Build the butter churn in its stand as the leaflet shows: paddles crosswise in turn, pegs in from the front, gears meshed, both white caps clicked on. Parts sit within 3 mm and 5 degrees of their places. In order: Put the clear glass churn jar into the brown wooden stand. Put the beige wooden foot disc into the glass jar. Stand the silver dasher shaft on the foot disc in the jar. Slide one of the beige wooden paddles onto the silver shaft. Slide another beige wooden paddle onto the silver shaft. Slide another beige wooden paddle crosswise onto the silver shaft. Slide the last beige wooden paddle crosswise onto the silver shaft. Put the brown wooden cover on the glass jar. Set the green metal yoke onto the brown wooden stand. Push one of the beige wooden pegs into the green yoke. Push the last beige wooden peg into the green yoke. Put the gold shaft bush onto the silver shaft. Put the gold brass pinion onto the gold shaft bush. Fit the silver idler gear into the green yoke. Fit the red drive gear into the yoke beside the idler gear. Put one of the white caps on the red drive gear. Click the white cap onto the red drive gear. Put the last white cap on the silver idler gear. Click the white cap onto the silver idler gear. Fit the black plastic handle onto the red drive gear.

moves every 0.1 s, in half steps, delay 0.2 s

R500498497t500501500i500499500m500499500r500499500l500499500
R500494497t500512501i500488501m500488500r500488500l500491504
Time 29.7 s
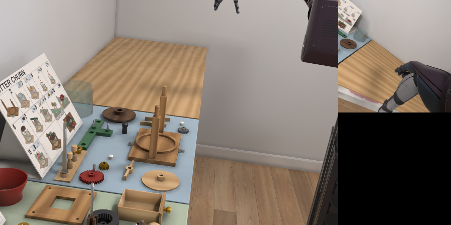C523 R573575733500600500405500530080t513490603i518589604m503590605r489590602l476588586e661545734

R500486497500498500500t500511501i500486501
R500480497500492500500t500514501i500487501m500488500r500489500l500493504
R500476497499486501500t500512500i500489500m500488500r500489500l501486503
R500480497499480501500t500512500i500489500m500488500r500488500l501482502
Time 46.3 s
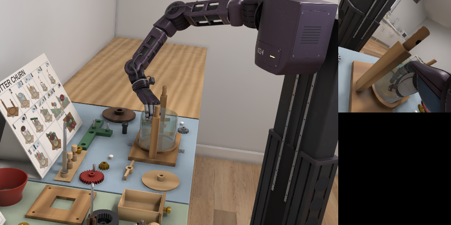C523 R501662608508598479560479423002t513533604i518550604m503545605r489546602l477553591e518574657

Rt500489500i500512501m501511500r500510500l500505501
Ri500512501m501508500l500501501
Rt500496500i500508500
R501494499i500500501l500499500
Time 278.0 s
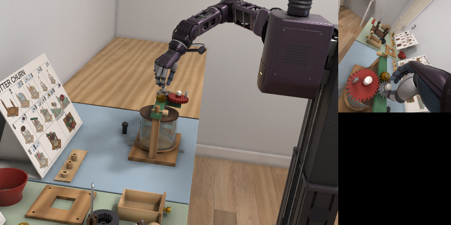C523 R509623602492600501440496420023t513521604i520557605m506557605r492534555l482533550e568565669

Rt500505500i500495500m500495500
R501498499
Ri500495500m500495500
Rt500504500i500495500m500495500
Rt500504500i500495500m500495500
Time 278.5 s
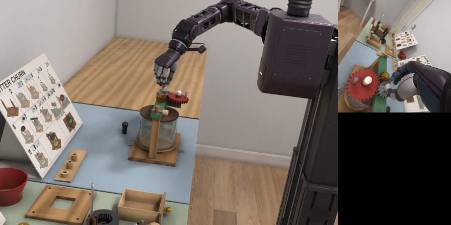C523 R509623602492600501441496420014t513526604i520552605m506553605r492534555l482533550e568565669

Rt500504500i500495500m500495500
Rt499504500i500495500m500495500
Rt499504500i500495500m500495500
Rt500504500i500495500m500495500
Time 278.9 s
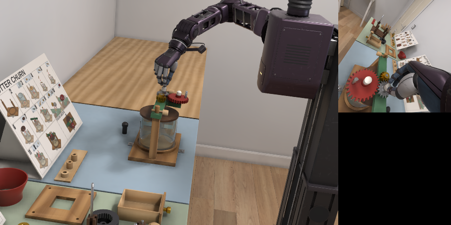C523 R509623602492600501441496420004t513530604i520547606m506547605r492534555l482533550e568565669

Rt500505500
R500502497m500499500
R500508497t500506498i499496498m499497498
R500512497t501510496i498495498m499494497r500500498l501501498
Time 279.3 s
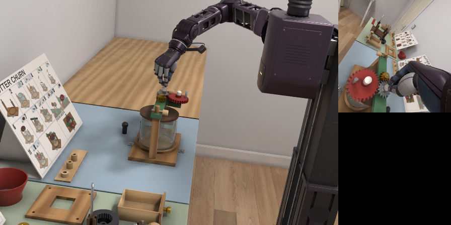C523 R509623602492600501441496420000t513534605i520543606m506543606r492534555l482533550e568565669

R500512497t501511496i498495498
R501512499t501508497m500496498r500500498
R501516499t502514494i498493497m500494497r500500498l500500498
R501516499t502517492i498491496m499493496r500500498
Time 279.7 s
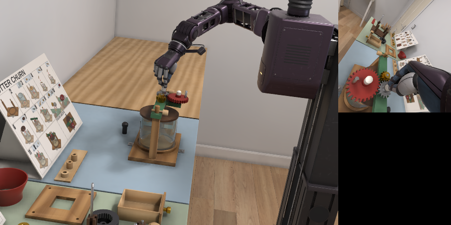C523 R509624602491600501441496420000t512536604i519541605m505541604r492534553l483533548e568566669

Rt502517493r500500498l500500498
Rt501510497i499493498m499495499r500500498l500500498
Rt502505499i499496499m501497500r500500498
R500512497r500501499l500501499
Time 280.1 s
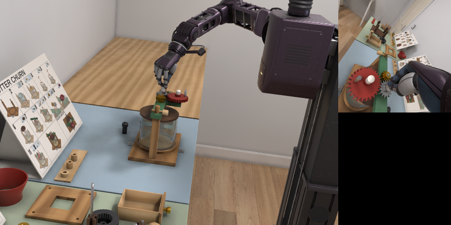C523 R509625602491600501441495420000t511538603i520540605m503540604r492534551l482533546e568566669

hold
R501512496t501505498m500498499r500500501l500500501
R503502497t501499500i500502501m501504501r500500502
R503492497t500487501i501514502m501512501r500499504l500499503
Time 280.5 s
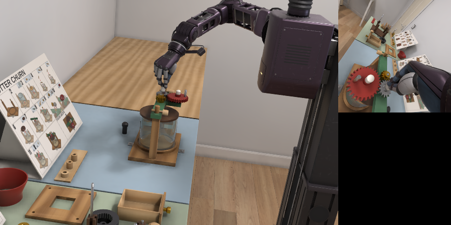C523 R509625602491600501440496420000t512537604i521540605m504539604r492535550l482534545e568566669

R490480501500498497500t500480500i500520501m501522501r500499504l500499503
R476478507500496497500t500481500i500519500m500518500r500499504l501499503
R459500515500492497500i499514498m500514500r500500502
R445530523500490497500m500506500l500500501
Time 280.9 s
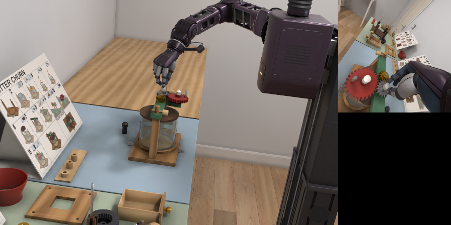C523 R507622603493600501442497419024t513520605i521556607m505558605r492534555l482533549e567565669

R436558529500488497500l500500501
R432576530500486497500
R432586530500486497500e447544468
R436590529500486497500e447550463
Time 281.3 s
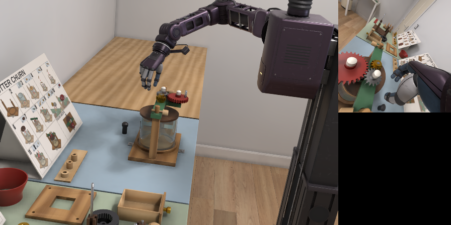C523 R494632609496600500449498414036t513515604i520564606m505563605r492534555l482532550e559570665

R440592525500486497500
R446592522503486497500
R459586518503488497500
R470576512501490499500
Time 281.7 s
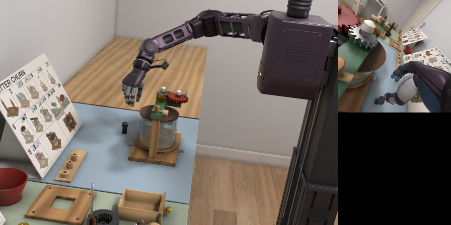C523 R481652615499600499458499409036t513515604i520564606m505563605r492534555l482532550e547582655

R484554507
R494532503501498501500
R499512501
hold
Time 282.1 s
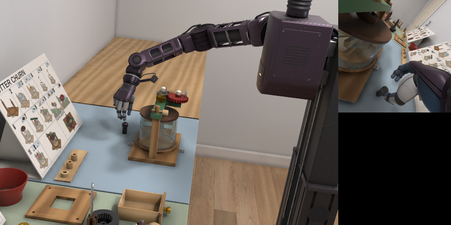C523 R477664617500600499462499407036t513515604i520564606m505563605r492534555l482532550e542592647

hold
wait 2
R503510500
R503520500501498499500
R503526500
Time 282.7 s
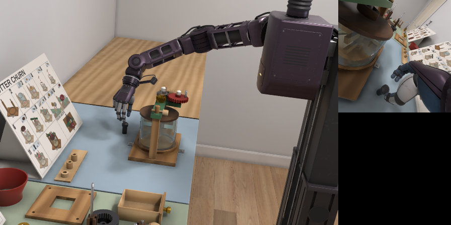C523 R476665617500600500462500407036t513515604i520564606m505563605r492534555l482532550e542593646

R503526500t500505500i500494500m500495500
R503522500
R501514499t500505500i500494500m500495500
Rt500504500i500494500m500495500
